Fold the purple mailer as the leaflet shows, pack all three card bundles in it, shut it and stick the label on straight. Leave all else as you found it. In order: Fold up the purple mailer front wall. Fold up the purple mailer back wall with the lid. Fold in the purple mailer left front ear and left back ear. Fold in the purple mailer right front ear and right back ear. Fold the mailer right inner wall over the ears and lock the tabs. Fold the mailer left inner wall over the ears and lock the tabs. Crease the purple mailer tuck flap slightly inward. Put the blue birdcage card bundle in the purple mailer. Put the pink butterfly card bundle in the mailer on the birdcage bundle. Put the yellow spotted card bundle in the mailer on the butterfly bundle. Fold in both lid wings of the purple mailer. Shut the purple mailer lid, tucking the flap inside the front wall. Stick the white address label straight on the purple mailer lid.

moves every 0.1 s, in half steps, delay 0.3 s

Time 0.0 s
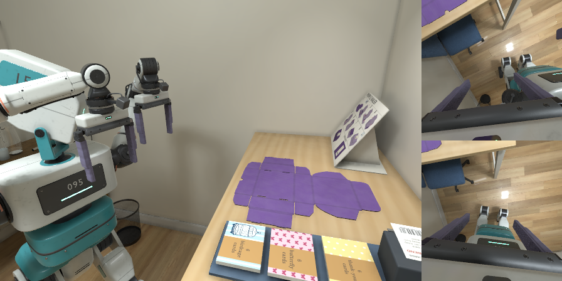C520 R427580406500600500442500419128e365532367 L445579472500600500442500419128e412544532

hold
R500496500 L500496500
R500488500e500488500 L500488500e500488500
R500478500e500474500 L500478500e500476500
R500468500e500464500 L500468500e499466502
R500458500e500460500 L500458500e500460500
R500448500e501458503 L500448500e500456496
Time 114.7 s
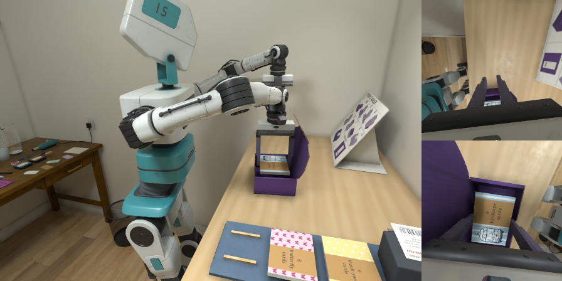C520 R558608461500600500402500518104e515529401 L573573522500600500599500484029e526528577

R500534500
R500526500500500500510
R500512500500500500504
hold
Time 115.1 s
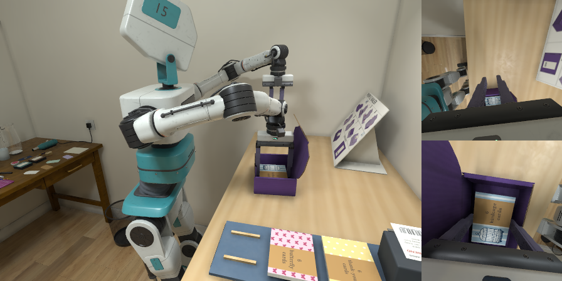C520 R558620461500600500402500519104e517533401 L573573522499600500599500484029e526528577

hold
hold
R500500500
hold
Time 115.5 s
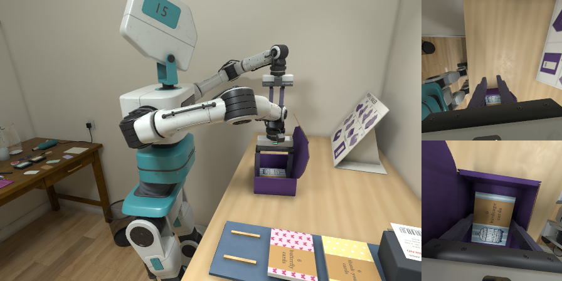C520 R558624461500600500402500519104e518535401 L573573522499600500599500484029e526528577

hold
R500474500
R500446500
R500428500
R498426495
R492436477
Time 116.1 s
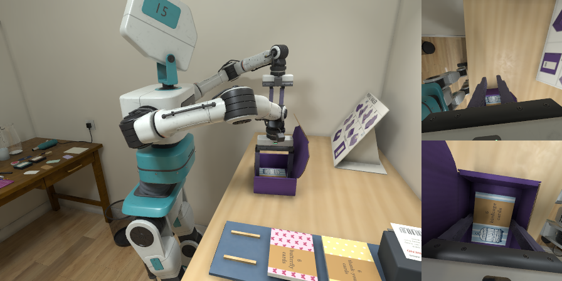C520 R558622461500600500402500519107e517534401 L573573522499600500599500484029e526528577

R486450455500500500503
R478468431500500500503
R474484416500500500503e462484428
R475492408499502502503e457490426
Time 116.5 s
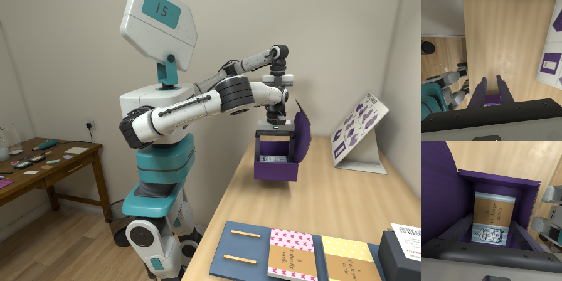C520 R557607459500600500402500519107e514527398 L573573522499600500599500484029e526528577

R477494407e456498428
R482496406e454504432
R486496406500502500500e452506437
R489496405500504500500
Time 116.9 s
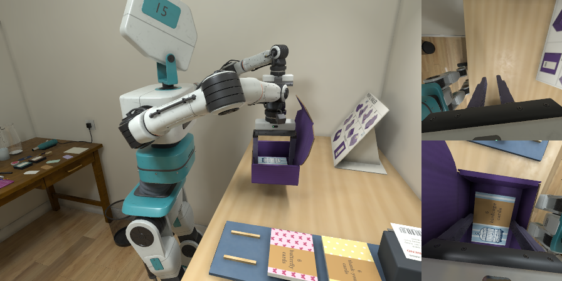C520 R553602444501600500402501519108e506524383 L573573522499600500599500484029e526528577

R493498405499504502500
R495498405497504501500
R496498403498504499500
R495498405500504500500
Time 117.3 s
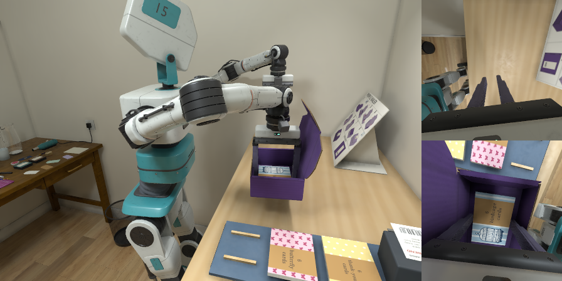C520 R549601421501600501402500521109e495525368 L573573522499600500599500484029e526528577

R494498403499504502503e457510467
R496500403497504501500
R497498406498504499500
R495498405500504500500
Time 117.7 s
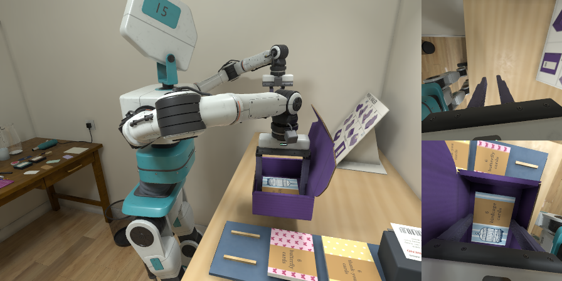C520 R548601399500600501403500524109e485530358 L573573522499600500599500484029e526528577

R495500407500504500503
R496508419498504499500
R498520435
R499534461
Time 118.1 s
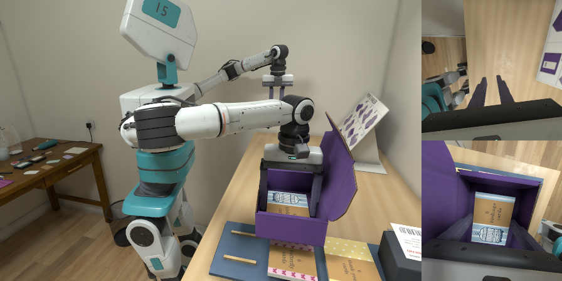C520 R547601381500600501404500526110e476533352 L573573522500600500599500484029e526528577

R499540487e501508498
R499526497
R501508503
hold
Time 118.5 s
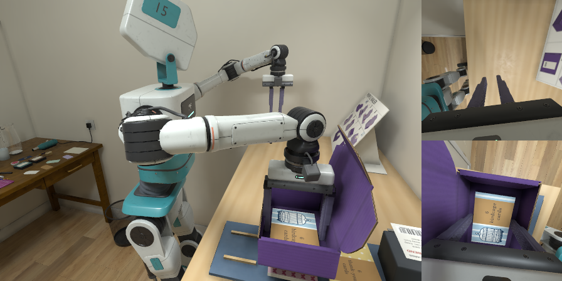C520 R546606364500600501404500528111e472537349 L573573522499600500599500484029e526528577

hold
R500498500
hold
R501498498
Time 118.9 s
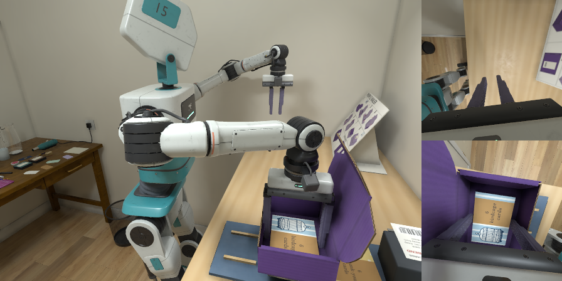C520 R546609363500600500404500528111e472537349 L573573522499600500599500484029e526528577

R506502485
R509508473
R508516475
R506524485
R502532494
R501534498
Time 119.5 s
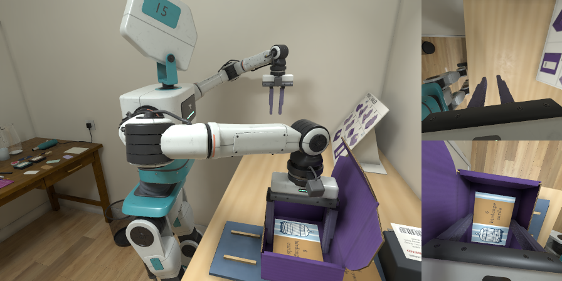C520 R547611360500600500404500528111e473538349 L573573522500600500599500484029e526528577

R500532500
R500526500
R498522499
R498522499499500502490
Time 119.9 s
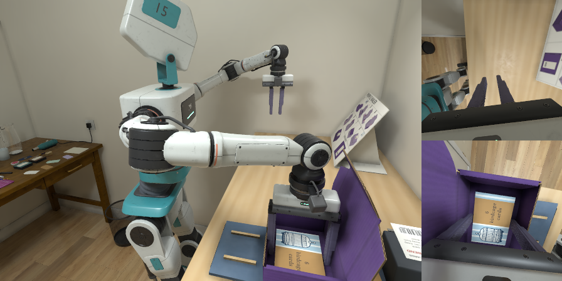C520 R548617358500600500404500528110e474540349 L573573522500600500599500484029e526528577

R498522499500500500490
R498522499500500500490
hold
R498522499500500500490
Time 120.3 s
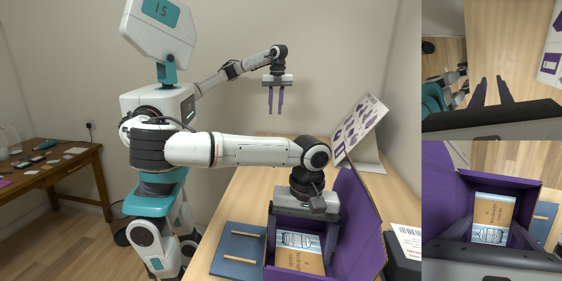C520 R548618358500600500404500528111e474541349 L572573522500600500599500484029e526528577

R498522499500500500490
hold
hold
R498508499
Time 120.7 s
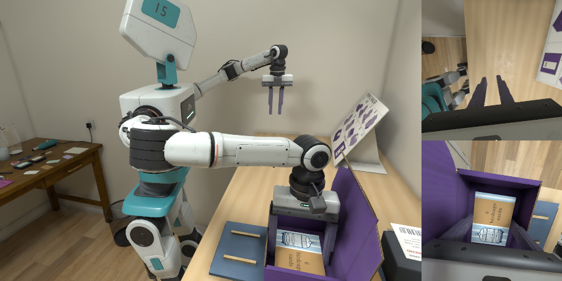C520 R548618358500600500404500528104e474541349 L572573522500600500599500484029e526528577

R497496501
R497486514
R498476532
R496474557500498500500e508480507
R497476576500496500500e511474511
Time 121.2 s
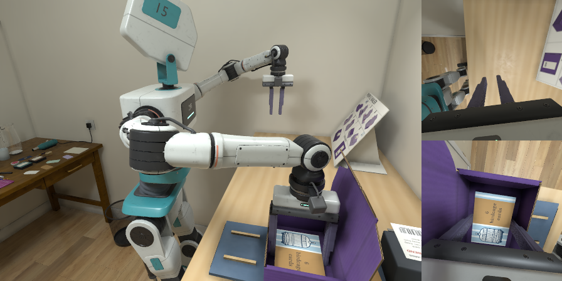C520 R548617359500600500404500528104e474541349 L573573522499600500599501484029e526528577

R495476587500496500500e517482511 L500500500
R494476588502494501500e522480515
R494478588502494501500e527478519
R496476589502496501500
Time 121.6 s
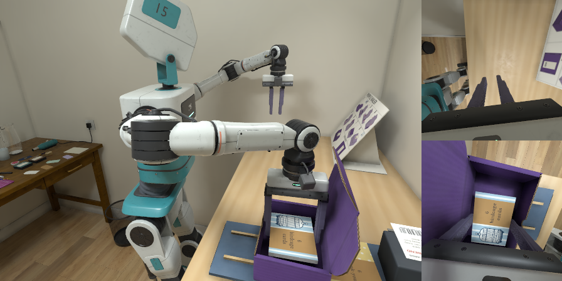C520 R547612372500600499404501527104e475537350 L573573522499600500599501484029e526528577

R496476589500496500500
R498478590500496500500
R500480591502496501500
R502484590502496501500
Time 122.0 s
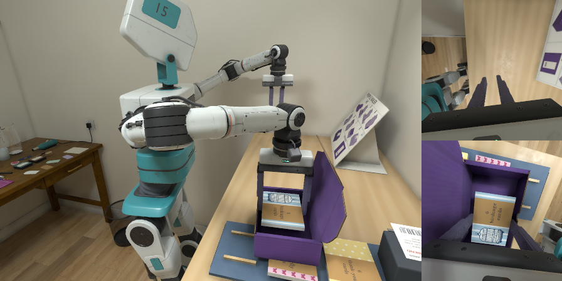C520 R546607392500600500403500523104e480532354 L573573522499600500599500484029e526528577

R507488589e545478544
R513490590e546478551
R518494589501498498500e547484554
R520498590e548490558
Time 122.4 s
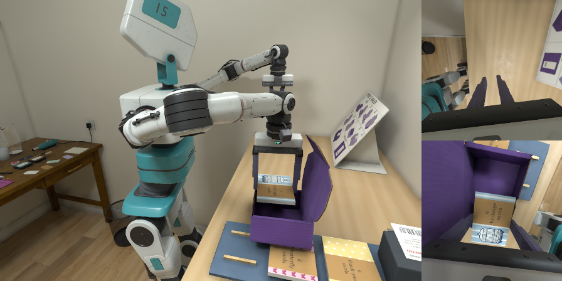C520 R546603412500600500402500520104e489528362 L573573522500600500599500484029e526528577

R520500588e548492563
R522500589502500501500e546496566
R523500587e543500569
R523502583e537502569
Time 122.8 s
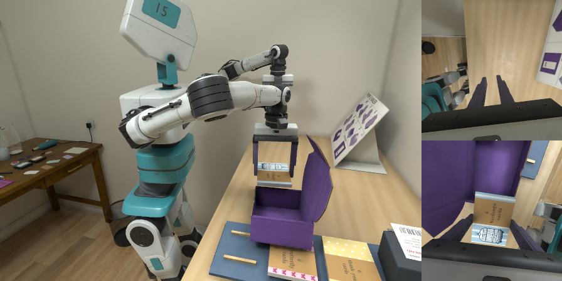C520 R550602432500600499402500519104e500524374 L573573522500600500599500484029e526528577

R520506573
R517510563
R515514549
R511514537
